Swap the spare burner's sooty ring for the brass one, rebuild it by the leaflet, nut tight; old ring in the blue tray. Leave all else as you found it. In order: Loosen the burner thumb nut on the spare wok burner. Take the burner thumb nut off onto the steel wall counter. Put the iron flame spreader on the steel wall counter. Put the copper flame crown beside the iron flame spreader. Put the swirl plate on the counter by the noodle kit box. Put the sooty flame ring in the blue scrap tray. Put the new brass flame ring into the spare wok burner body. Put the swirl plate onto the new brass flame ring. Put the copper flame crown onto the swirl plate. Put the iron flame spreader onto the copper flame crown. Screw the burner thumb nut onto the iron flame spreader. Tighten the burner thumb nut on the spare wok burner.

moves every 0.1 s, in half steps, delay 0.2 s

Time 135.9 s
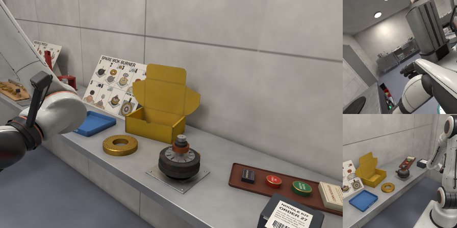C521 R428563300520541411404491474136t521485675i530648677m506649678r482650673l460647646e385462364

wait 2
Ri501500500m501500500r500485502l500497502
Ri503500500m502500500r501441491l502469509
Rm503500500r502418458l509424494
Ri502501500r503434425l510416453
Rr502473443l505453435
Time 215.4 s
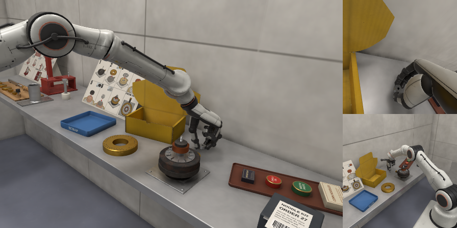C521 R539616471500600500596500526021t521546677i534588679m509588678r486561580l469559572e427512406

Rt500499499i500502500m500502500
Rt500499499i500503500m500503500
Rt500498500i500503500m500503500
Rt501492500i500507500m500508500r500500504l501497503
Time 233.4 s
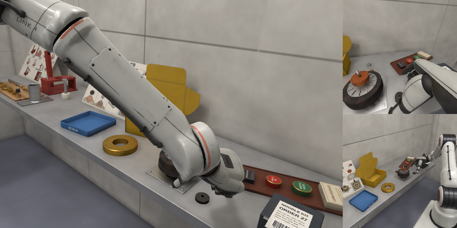C521 R530603396480583552594500534099t522484675i521648676m509562605r486557594l469555585e428492355

hold
hold
hold
hold
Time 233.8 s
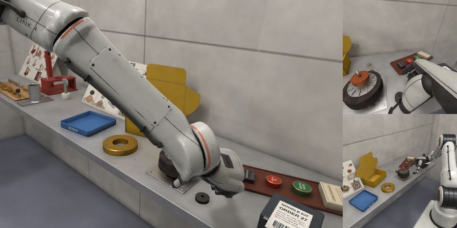C521 R530603396480583552594500534099t522484675i521648676m509562605r486557594l469555585e428492355

hold
hold
hold
hold
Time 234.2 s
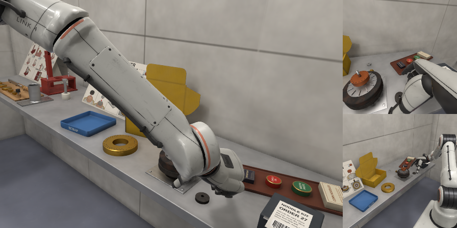C521 R530603396480583552594500534099t522484675i521648676m509562605r486557594l469555585e428492355

hold
hold
hold
hold
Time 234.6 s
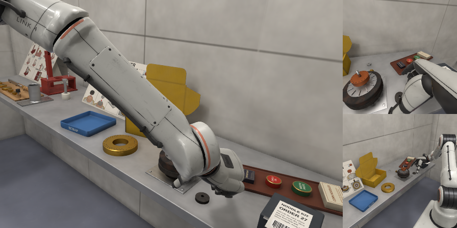C521 R530603396480583552594500534099t522484675i521648676m509562605r486557594l469555585e428492355

hold
hold
hold
hold
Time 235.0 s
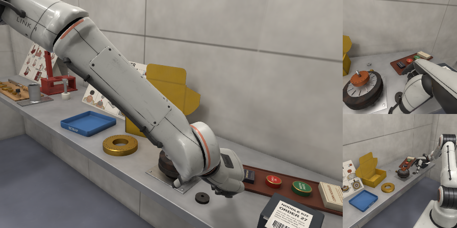C521 R530603396480583552594500534099t522484675i521648676m509562605r486557594l469555585e428492355

hold
hold
hold
hold
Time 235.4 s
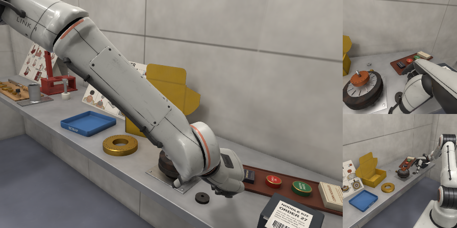C521 R530603396480583552594500534099t522484675i521648676m509562605r486557594l469555585e428492355

hold
hold
hold
hold
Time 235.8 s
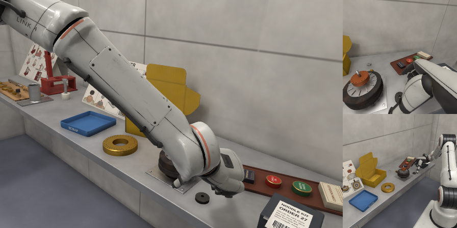C521 R530603396480583552594500534099t522484675i521648676m509562605r486557594l469555585e428492355

hold
hold
hold
hold
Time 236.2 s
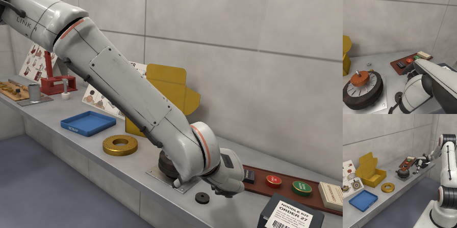C521 R530603396480583552594500534099t522484675i521648676m509562605r486557594l469555585e428492355

hold
hold
hold
hold
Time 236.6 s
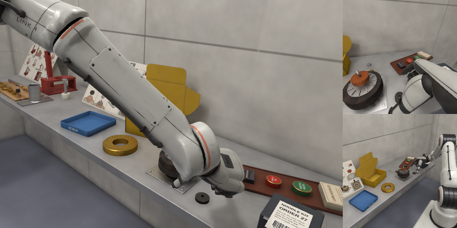C521 R530603396480583552594500534099t522484675i521648676m509562605r486557594l469555585e428492355

hold
hold
hold
hold
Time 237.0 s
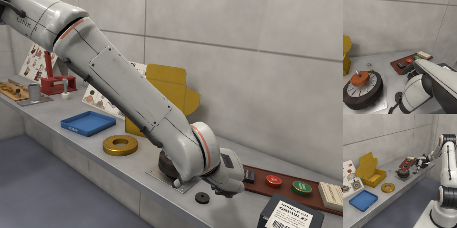C521 R530603396480583552594500534099t522484675i521648676m509562605r486557594l469555585e428492355

hold
hold
hold
hold
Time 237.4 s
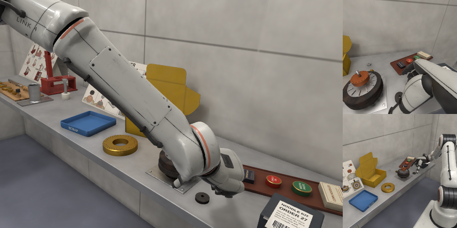C521 R530603396480583552594500534099t522484675i521648676m509562605r486557594l469555585e428492355

hold
hold
hold
hold
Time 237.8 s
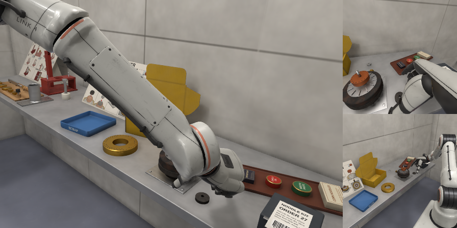C521 R530603396480583552594500534099t522484675i521648676m509562605r486557594l469555585e428492355

hold
hold
hold
hold
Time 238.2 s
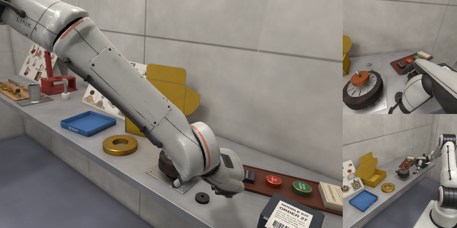C521 R530603396480583552594500534099t522484675i521648676m509562605r486557594l469555585e428492355

hold
hold
hold
hold
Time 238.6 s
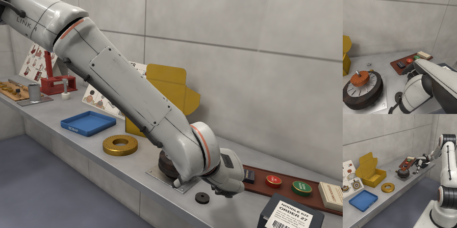C521 R530603396480583552594500534099t522484675i521648676m509562605r486557594l469555585e428492355

hold
hold
hold
hold
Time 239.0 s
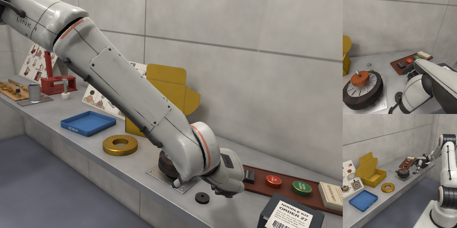C521 R530603396480583552594500534099t522484675i521648676m509562605r486557594l469555585e428492355

hold
hold
hold
hold
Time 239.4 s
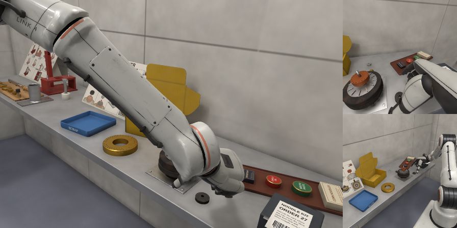C521 R530603396480583552594500534099t522484675i521648676m509562605r486557594l469555585e428492355

hold
hold
hold
hold
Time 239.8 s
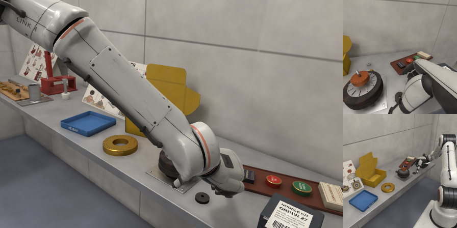C521 R530603396480583552594500534099t522484675i521648676m509562605r486557594l469555585e428492355

hold
hold
hold
hold
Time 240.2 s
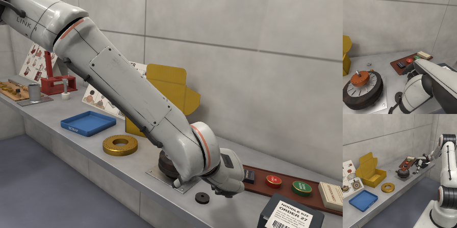C521 R530603396480583552594500534099t522484675i521648676m509562605r486557594l469555585e428492355

hold
hold
hold
hold
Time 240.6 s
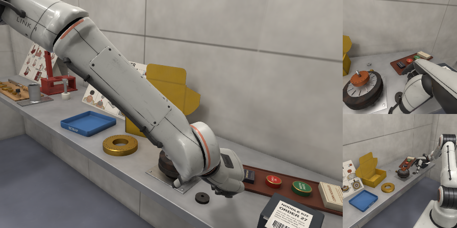C521 R530603396480583552594500534099t522484675i521648676m509562605r486557594l469555585e428492355

hold
hold
hold
hold
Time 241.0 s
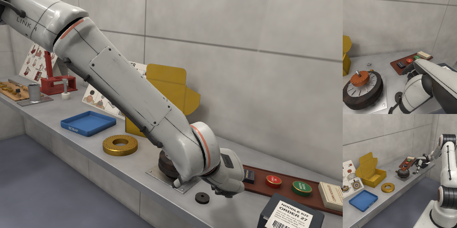C521 R530603396480583552594500534099t522484675i521648676m509562605r486557594l469555585e428492355

hold
hold
hold
hold
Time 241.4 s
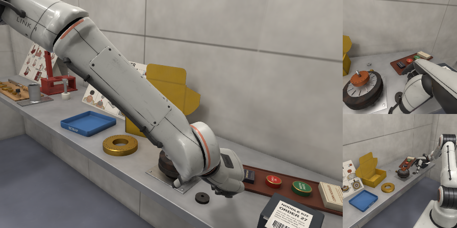C521 R530603396480583552594500534099t522484675i521648676m509562605r486557594l469555585e428492355

hold
hold
hold
hold
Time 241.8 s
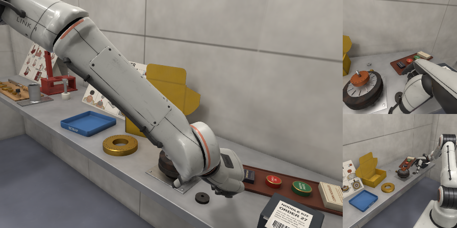C521 R530603396480583552594500534099t522484675i521648676m509562605r486557594l469555585e428492355

R497480501500506500500t500506501i500490502
R496458500501514498500t500511501i500484502
R493432500501522498500t500514501i500483501
R492414502500528500500i500487500
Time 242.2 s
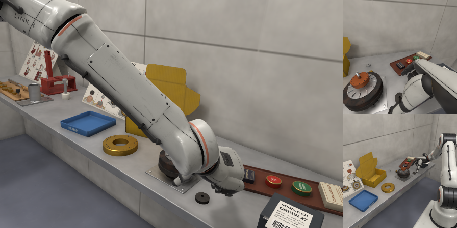C521 R530599397484583554596500530089t522489676i521638678m509562605r486557594l469555585e425489356

R491398504500532500500i500488500
R489394507500534500500i500487500
R487394511500536500500t500502498i500488500
R486394515500536500500t500509500i500495500
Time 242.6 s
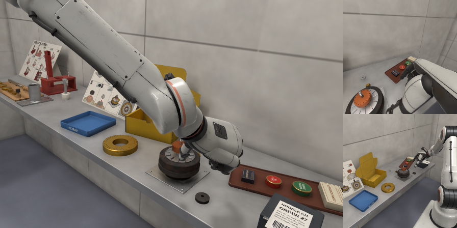C521 R529582397495582557600500509070t522501677i521622678m509562605r486557594l469555585e414478358

R485406517500530500500t500513500i500496500
R485416517500526500500t500512500i500498500
R488426516499522502500t500511500
R487432518499520502500t499504500i500494500m500500499r500500499l501500499
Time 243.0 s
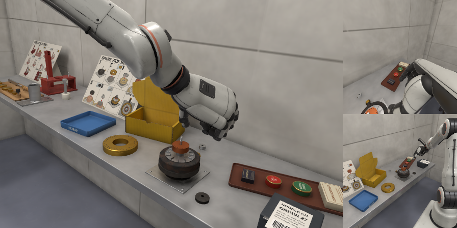C521 R527559400511582556598500481053t522513677i521612678m509562605r486557594l469555585e393464363

R486438520500518500500t499500500i499500500m500501500r499500500l501500500
R486440520498518499500t500503500i500501500m500500501
R486458520499518502500t500504500i500503500m500500501
R487480522500518500500
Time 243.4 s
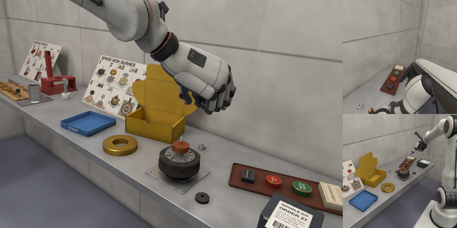C521 R525546403519582554595500468048t521517677i521610678m509562605r486557594l470555585e385461365

R487492522500518500500
R487492522500518500500
R485492521500518500500
R485494521500518500500
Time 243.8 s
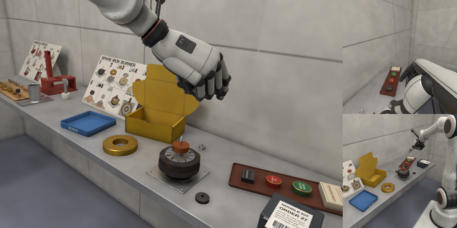C521 R523542407526582551589500454045t521521677i521612678m509562606r485557594l470555585e379460366

R484510523500518500500
R484532527499520502500
R483546529501520503500
R482552531502520501500
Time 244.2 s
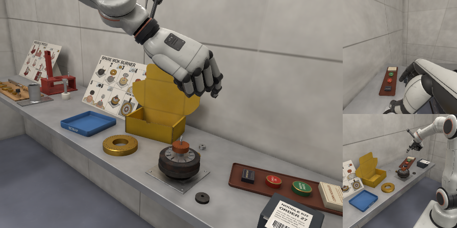C521 R520544412534582546580500440045t521521677i521612678m509562606r485557594l470555585e376459368

R478568536500524500500
R475586541500528500500
R474596543501532498500
R475598541503534499500
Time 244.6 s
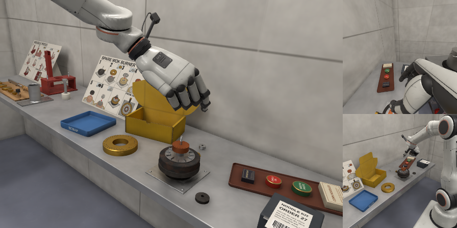C521 R516559420542582539568500427045t521521677i521612678m509562606r485557594l470555585e381461374

R480598534502528501500
R486598524500520500500
R493586512500510500500
R496570502
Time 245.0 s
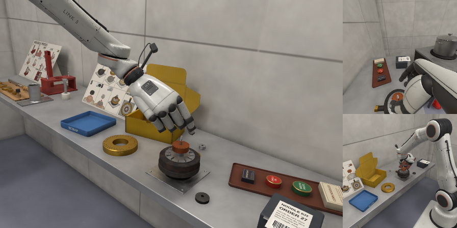C521 R512580427550581529551500414045t521521677i521612678m509562606r485557594l470555585e392468387

R498546496
R498528496
R498514499
R498504499
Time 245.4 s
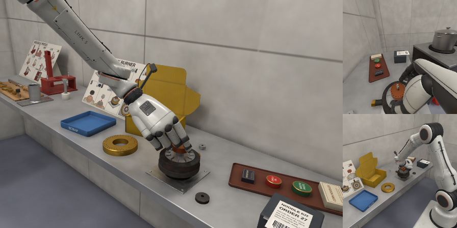C521 R512592427550581529550500413045t521521677i521612678m509562606r485557594l470555585e398472391

hold
hold
Rt500505500i500495500
hold
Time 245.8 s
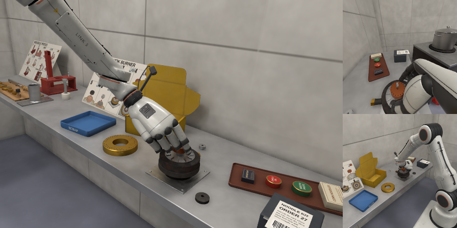C521 R512593427550582529550500414045t521521677i521612678m509562606r485557594l470555585e398472391

Rt500505500i500495500
Rt500504500i500495500
Rt500504500i500495500
Rt500505500i500501500
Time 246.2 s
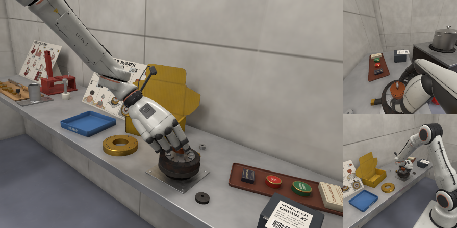C521 R512593427550582529550500414037t521526677i521607678m509562606r485557594l470555585e398472391

Rt500505500i500501500
Rt500505500i500501500
Rt500505499i500493499m500500499l500500499
Rt502516497i502481497m500500496r500501496l500501497
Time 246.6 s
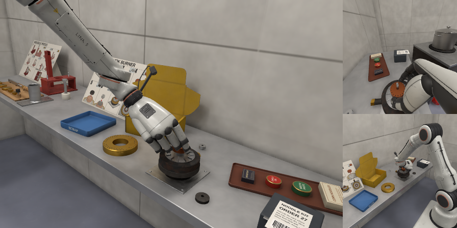C521 R512593427550582529550500414032t521531677i522607678m509562606r485557594l470555585e398472391

Rt502526493i503471493m500499495r501500496l501500496
Rt503530492i504469492m500500495r500500496l501501496
R498496499t503531491i504469492m500500495r500500496l501501496
R498490499m500500496r500500496l501501496
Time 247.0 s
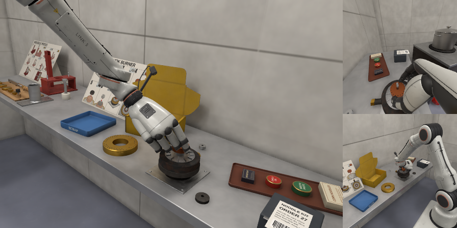C521 R512593427550582529550500414028t521533676i522604678m509561601r486557590l470556581e398472391

R498478499m500500496r500501496l501501497
R498466499m500500496r500501496l500501497
R498454499m500500496r500501496l500501497
R499448497m500500496r500501496l500501497
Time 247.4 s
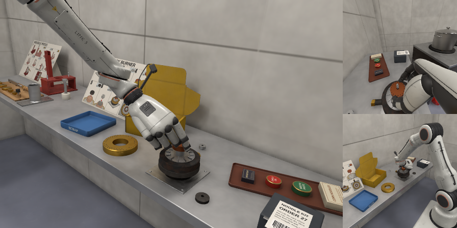C521 R512590427550582529550500414028t521534676i522604678m509562595r486557585l470557577e397472390

R499448497
R498456499m500502497r499502498l500501498
R499462497500502500500
R504462493
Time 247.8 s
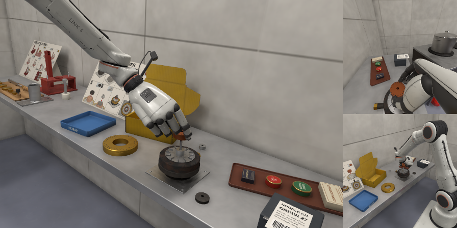C521 R512580427550582529550500414028t521534676i522604678m509562591r486558581l469559573e393468387

R519466479500504500500r500502499
R542476457500508500500
R561486441500508500500
R570492433501508498500
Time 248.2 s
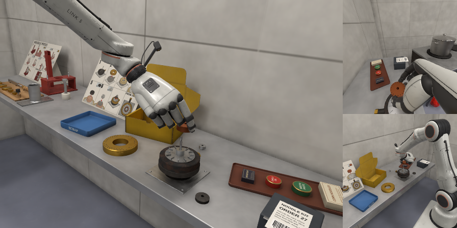C521 R515573424550582527548500412029t521534676i522604678m509564589r486561579l469559572e391467385

R573496429501508498500
R570502430499508497500
R569512432499510497500
R567530435499512497500
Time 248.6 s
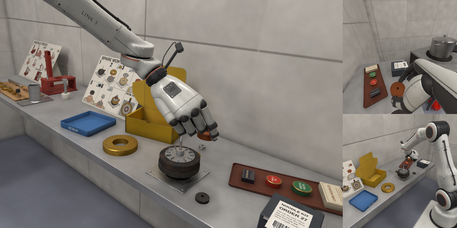C521 R531572409552582525543501410029t521534676i522604678m509564589r486561579l469559572e398470383

R557552443
R544572457499504497500
R526586471
R513596487
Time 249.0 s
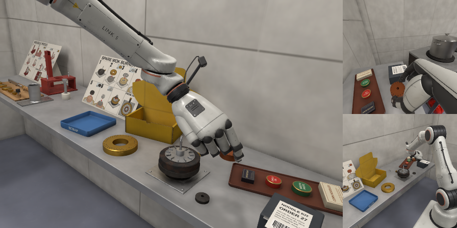C521 R546584395553582522537500407029t521534676i522604678m509564589r486561579l469559572e413479381

R503598495
R498592499
R495578501
R495558501
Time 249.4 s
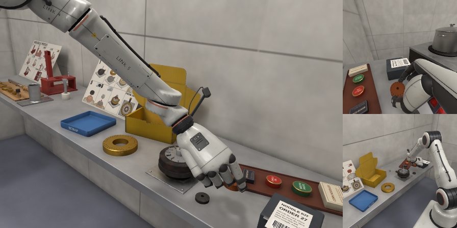C521 R548603393554582521537500407029t521534676i522604678m509564589r486561579l469559572e420486383

R495536501500500500500
R496524500
R497512501
hold
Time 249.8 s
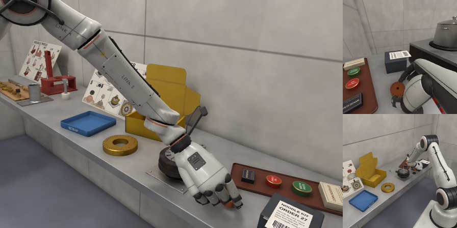C521 R548614393554582521537500407029t521534676i522604678m509564589r486561579l469559572e426493385

hold
hold
Rt502523495i502476495
R498492499t501508499i501492499
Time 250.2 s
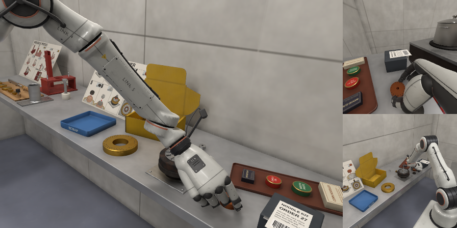C521 R548616393554582521537500407029t521534676i522604678m509564589r486561579l469559572e426494385

R498478499t500499500i500501500
R498458499500498500500t500499500
R497430498t500499500i500502500
R496406500500496500500t500498500i500502500
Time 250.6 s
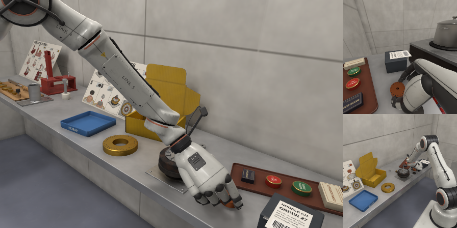C521 R548612393554582521537500407032t521531677i522606678m509564589r486561579l469559572e425492384

R492394502499494502500t500491500i500507500m500498507r500498506l501498505
R485394510499494502500i499504500m500499508r500498505l500498505
R470402526499494502500m500500509r500497509l501497508
R454414542499492502500m500500509r500500505l500499505
